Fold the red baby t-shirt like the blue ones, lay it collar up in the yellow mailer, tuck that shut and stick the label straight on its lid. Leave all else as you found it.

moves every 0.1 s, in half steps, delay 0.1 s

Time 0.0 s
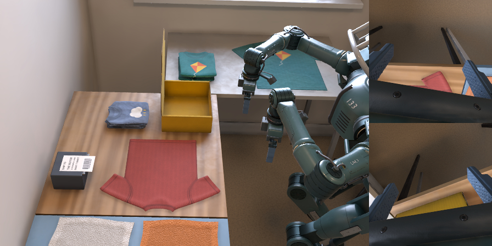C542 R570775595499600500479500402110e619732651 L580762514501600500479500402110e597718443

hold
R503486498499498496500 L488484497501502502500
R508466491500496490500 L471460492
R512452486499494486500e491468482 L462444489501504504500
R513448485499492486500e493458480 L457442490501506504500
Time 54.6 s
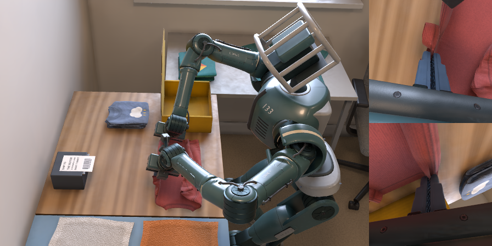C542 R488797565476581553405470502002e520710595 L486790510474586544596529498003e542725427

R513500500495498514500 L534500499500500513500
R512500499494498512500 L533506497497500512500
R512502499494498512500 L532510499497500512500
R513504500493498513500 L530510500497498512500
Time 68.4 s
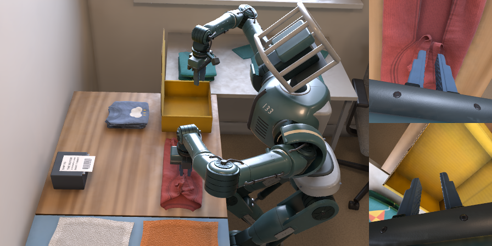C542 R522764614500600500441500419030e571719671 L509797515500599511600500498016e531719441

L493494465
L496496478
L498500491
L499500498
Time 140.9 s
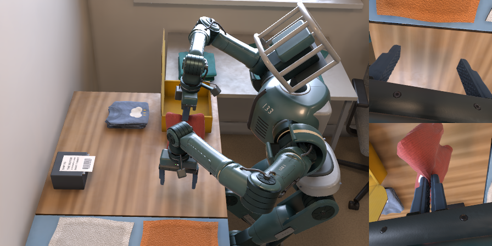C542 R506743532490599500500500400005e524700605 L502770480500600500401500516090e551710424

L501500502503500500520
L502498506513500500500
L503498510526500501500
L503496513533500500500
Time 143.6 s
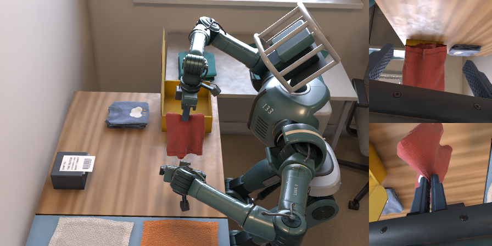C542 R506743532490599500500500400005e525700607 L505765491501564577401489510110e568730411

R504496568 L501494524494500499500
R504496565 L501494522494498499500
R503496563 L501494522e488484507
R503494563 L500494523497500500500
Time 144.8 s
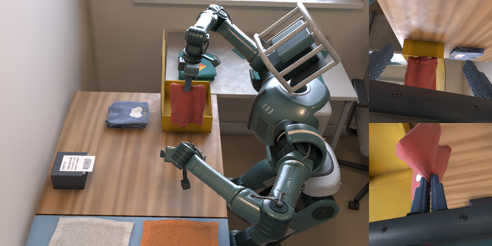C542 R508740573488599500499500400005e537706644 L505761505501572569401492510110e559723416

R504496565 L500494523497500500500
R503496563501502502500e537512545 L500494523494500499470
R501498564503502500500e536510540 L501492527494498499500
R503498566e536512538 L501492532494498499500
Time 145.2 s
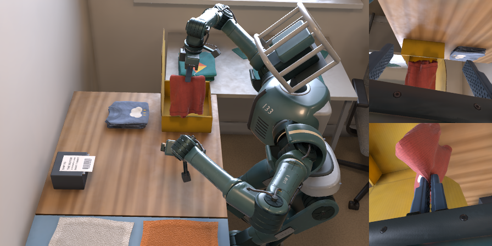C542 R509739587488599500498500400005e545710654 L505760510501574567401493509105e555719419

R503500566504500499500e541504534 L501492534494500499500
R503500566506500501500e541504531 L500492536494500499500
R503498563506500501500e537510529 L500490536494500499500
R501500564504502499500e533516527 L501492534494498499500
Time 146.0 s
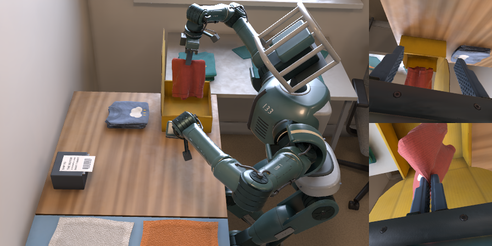C542 R510739615488599507498507400005e560716666 L506757525501580560401495509080e545710429

R501498564504500499500 L502492536494498499500
R503498566506500501500 L501492534494500499500
R501500564506502501500e534506514 L501490534494500499500
R501500564506502501500e538500514 L501490534494498499500
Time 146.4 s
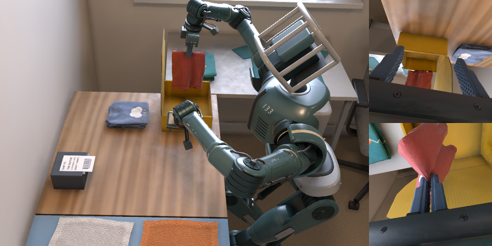C542 R511739630488599510498510401005e567720670 L506755532501582557400495508080e540705436

R503498566506500501500e537502512 L501492534494498499500
R501502564504500499500e531508511 L500494533494500499500
R500508556506500498500e524508509 L501494527
R501514547507502500500 L500494520
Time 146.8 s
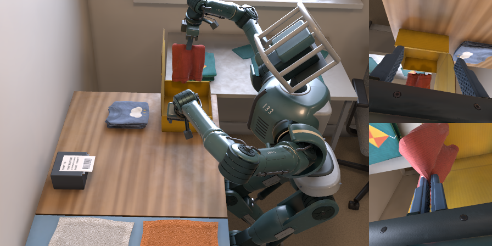C542 R511740643488598513497513401005e573721672 L506753539501585553400496508080e537701443

R502516542508502501500 L499494516
R502518542507500500500 L499496516
R502518542507500500500 L502496516
R500516540 L501496514
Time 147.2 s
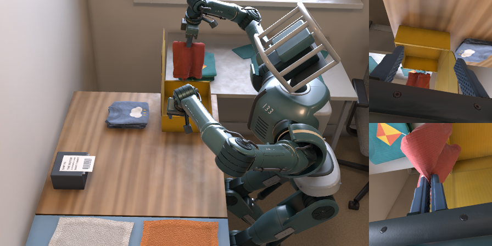C542 R511743653489598519496518402005e577724674 L506752543501585553400496508080e536700446

R501510524503500500500
R499504508503500500500 L500500503
hold
hold
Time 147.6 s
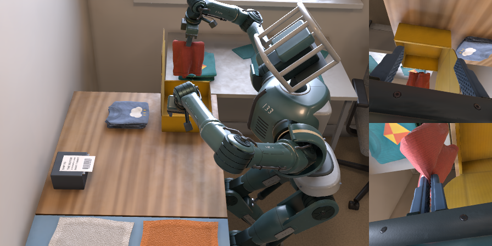C542 R511745657488597521496521402005e578726674 L506751544501585553400496508080e536700447

hold
hold
hold
hold
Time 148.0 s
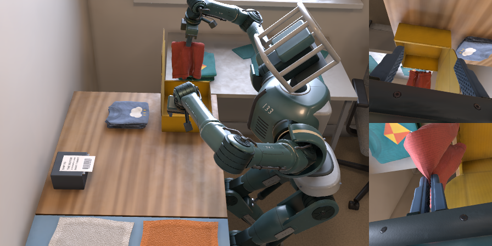C542 R511745657488597521496521402005e578726674 L506752544501585553400496508080e536700447

hold
hold
hold
hold
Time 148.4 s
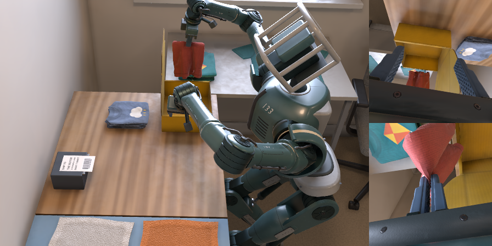C542 R511745657488597521496521402005e578726674 L506752544501585553400496508080e536700447

hold
hold
hold
hold
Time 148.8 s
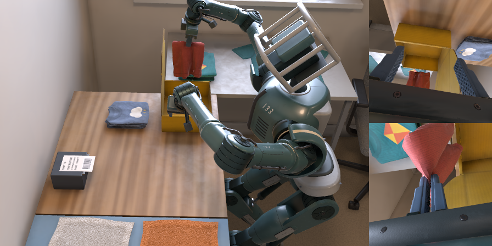C542 R511745657488597521496521402005e578726674 L506752544501585553400496508080e536700447

hold
hold
hold
hold
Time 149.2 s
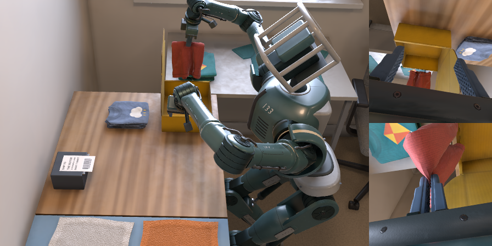C542 R511745657488597521496521402005e578726674 L506752544501585553400496508080e536700447

hold
hold
hold
hold
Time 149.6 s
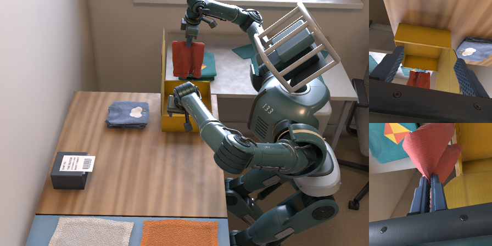C542 R511745657488597521496521402005e578726674 L506752544501585553400496508080e536700447

hold
hold
hold
hold
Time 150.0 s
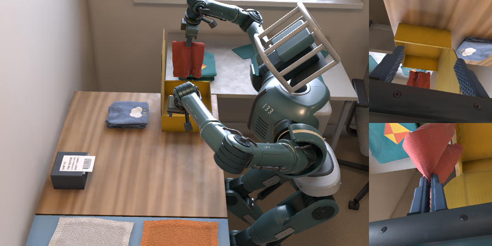C542 R511745657488597521496521402005e578726674 L506752544501585553400496508080e536700447

hold
hold
hold
hold
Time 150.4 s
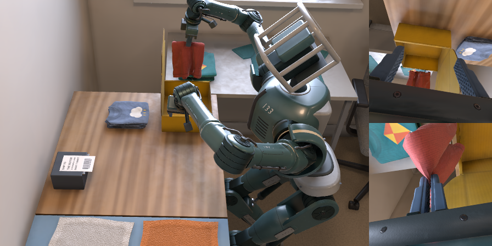C542 R511745657488597521496521402005e578726674 L506752544501585553400496508080e536700447

hold
hold
hold
hold
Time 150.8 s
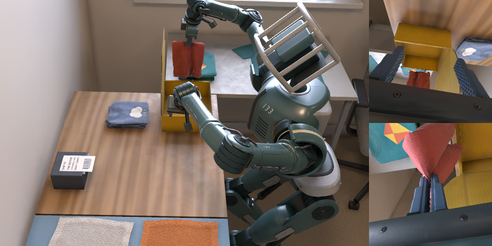C542 R511745657488597521496521402005e578726674 L506752544501585553400496508080e536700447

hold
hold
R500510500502500499500
R501524502506502498500
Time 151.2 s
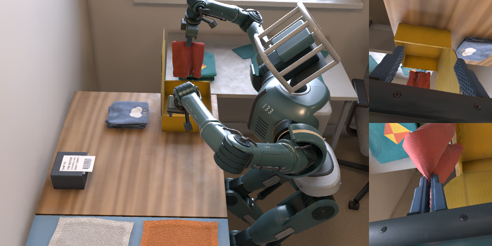C542 R511745657488597521496521402005e578726674 L506752544501585553400496508080e536700447

R500530503506502498500
R500530503505500496500
R498528501505500496500
R499528498508502497500
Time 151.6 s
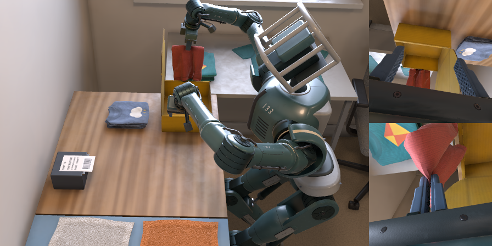C542 R511751657491596525496525403005e578727675 L506752544501585553400496508080e536700447

R499522488509502498500
R500516477509500498500
R501514472508500501500
R501514472508500501500
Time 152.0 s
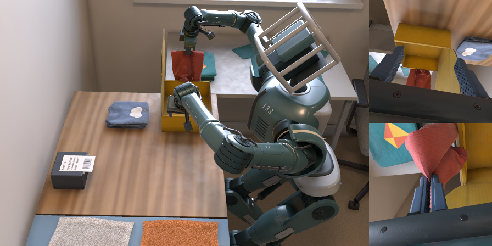C542 R511756654492595531496531405004e576727674 L506752544501585553400496508080e536700447

R501514472510500500500e485484494
R498514471509502498500
R498512471507502500500
R499514473507500500500
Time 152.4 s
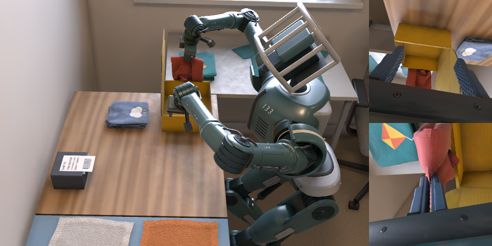C542 R511759648493592538495537407004e572724672 L506752544501585553400496508080e536700447

R501514474507500500500
R501514474507500500500
R501514474506500501500
R501514474506500501500
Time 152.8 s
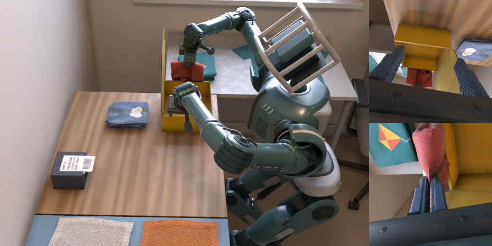C542 R511762642493590543495542410004e568722671 L506752544501585553400496508080e536700447

R501514474507500500500
R499514473507500500500
R499516476506502501500
R500514477504502499500
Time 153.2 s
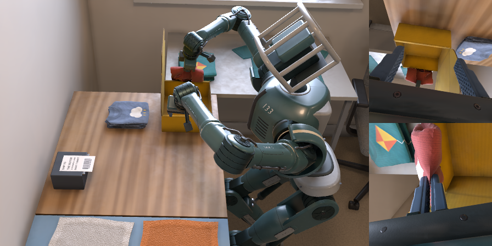C542 R511765637493588547494547412005e562720668 L506752544501585553400496508080e536700447

R500514477504500499500
R499514476504500499500
R499514476506500501500
R500514477e477488483
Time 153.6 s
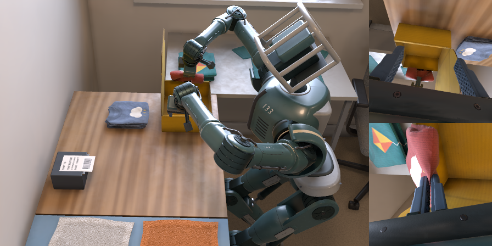C542 R510768632493586550494550413005e557718665 L506752544501585553400496508080e536700447

R500514477503500500500e478484481
R499514476504500499500e476478478
R499516473504500499500e473478475
R500516470503500500500e472486476
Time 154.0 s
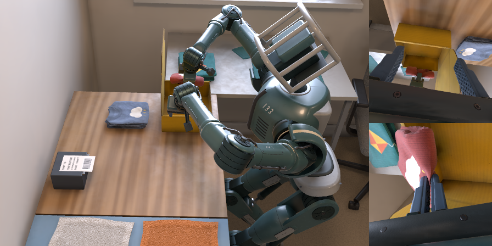C542 R510771627493585553494553415005e551714661 L506752544501585553400496508080e536700447

R500516470503500500500e471488475
R500518470503500500500e469492473
R500518470503502500500e469496473
R500516470e469500473
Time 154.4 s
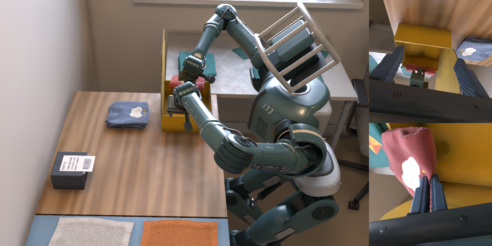C542 R510775620493583555494555417005e545712655 L506752544501585553400496508080e536700447

R499514468502500499500
R499512468
R500512467
R501512469
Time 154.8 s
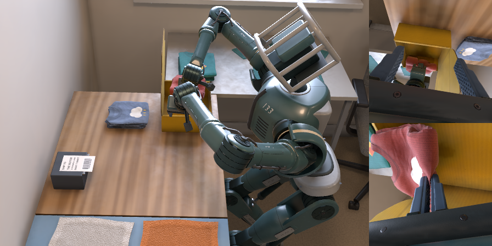C542 R510778613494583556494556417004e539712649 L506752544501585553400496508080e536699447

R500512470
R500512470
R500512470498500501500
R498514471496500501500
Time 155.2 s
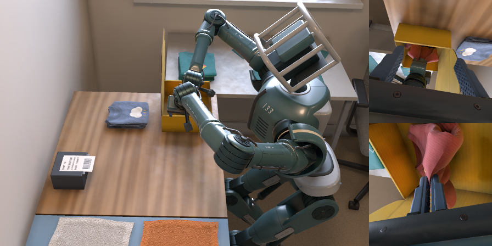C542 R510781607494583556494555417004e534713644 L506752544501585553400496508080e536699447

R498514471496500501500
R499512473496500501500
R499508483
R501504494
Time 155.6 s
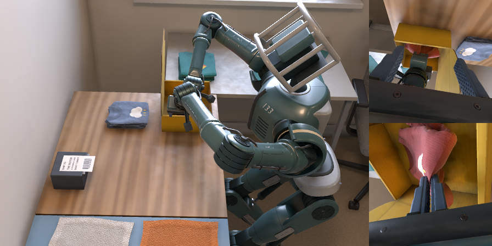C542 R510783601493584553493553415004e531714641 L506752544501585553400496508080e536699447

hold
hold
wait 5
R500506497499498498500
R500514493496498498500
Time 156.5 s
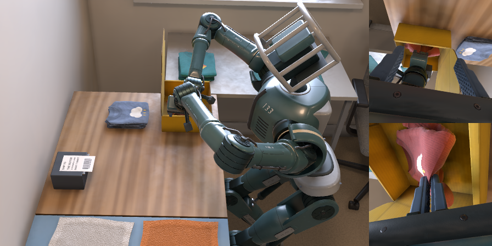C542 R510784600493585553494553415004e531714641 L506752544501585553400496508080e536699447

R501518492
R501518492496500498500
R501518492
R500518493496500498500
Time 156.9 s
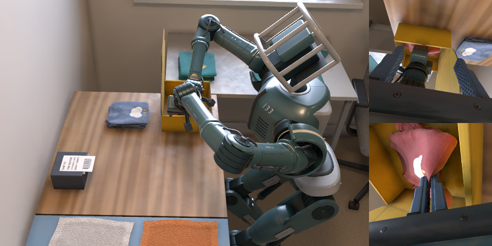C542 R510788599494586551495550414004e530717640 L506752544501585553400496508080e536699447

R501518494493498498500
R502518496492498499500
R502516496492500499500
R501516494492500499500
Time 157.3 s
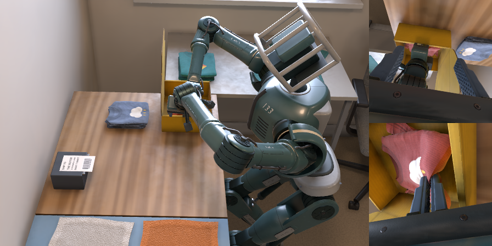C542 R510792598495589546496546411004e530719641 L506752544501585553400496508080e536699447

R499516496490500497500
R500518497489500499500
R502518499486500501500
R502516499483498501500
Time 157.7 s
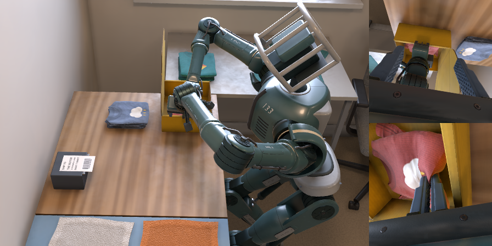C542 R510795597496592538497538408004e531721645 L506752544501585553400496508080e536700447

R500514500482498499500
R500514500483498501517
R501510502490500500500
hold
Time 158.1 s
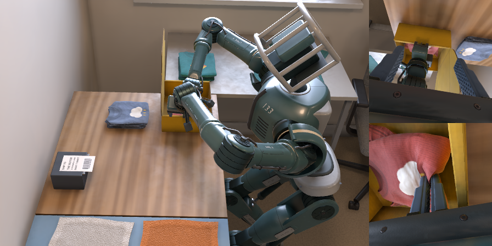C542 R511798597495596528498528404013e535724650 L506752544501585553400496508080e536700447

hold
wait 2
R500500503
hold
hold
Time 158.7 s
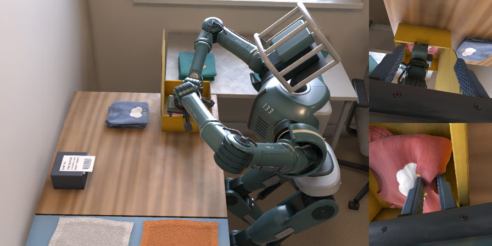C542 R510798597496596528497528404021e536724650 L506752544501585553400496508080e536700447

hold
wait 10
R499482496e503484500
R500464490498500501500e504474495
R500458487e503480498
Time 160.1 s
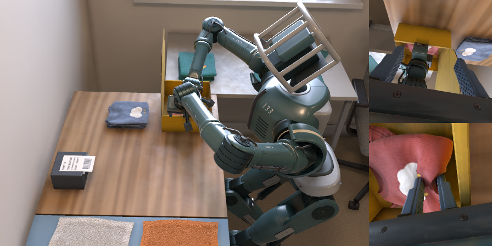C542 R510796597495596528497528404021e536721650 L506752544501585553400496508080e536700447

R501460492497500500500e506484501
R502464503493500500500
R505468514490500503500
R509470518487498503500
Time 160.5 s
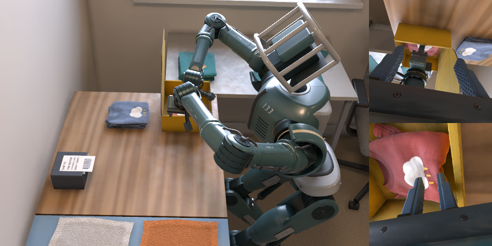C542 R511787596494597524497524403021e540719653 L506752544501585553400496508080e536700447

R509470518485498504500
R507470520485500504500
R507470520487500503500
R506470518487498503500
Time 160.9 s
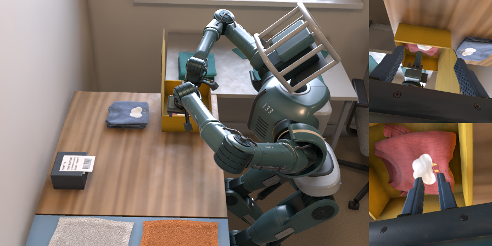C542 R513781600492599514497513401021e550720662 L506752544501585553400496508080e536700447

R508472517488498504500
R506484511492500503500
hold
R500500500
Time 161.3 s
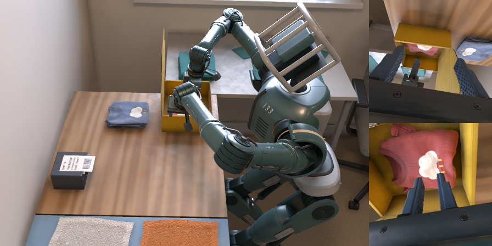C542 R514776603489599506498506400021e556721666 L506752544501585553400496508080e536700447

hold
R501498502499500498540
R508494507498500494540
R515490513499500488540
